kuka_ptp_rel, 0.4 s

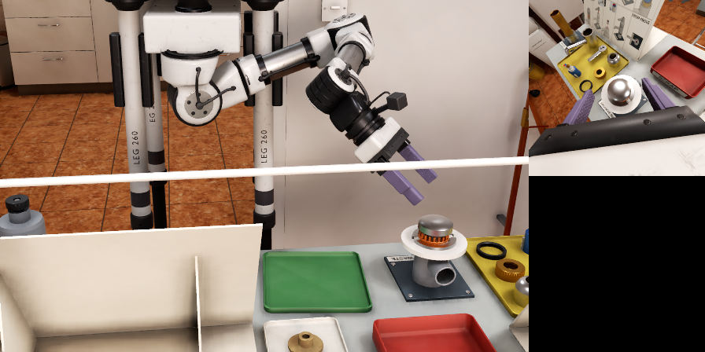R joints -105 108 82 122 121 81 -87, 619 410 183, 35 68 -64, 89 -46 0, 85. Torso joints 599. Camera 1633 124 663, -91 2 -41, 2 100 0

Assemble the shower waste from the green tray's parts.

PTP_REL {A1 -1.11, A2 0.66, A3 -4.27, A4 2.98, A5 -2.83, A6 3.43, A7 -0.47}
GRIP(95.8)
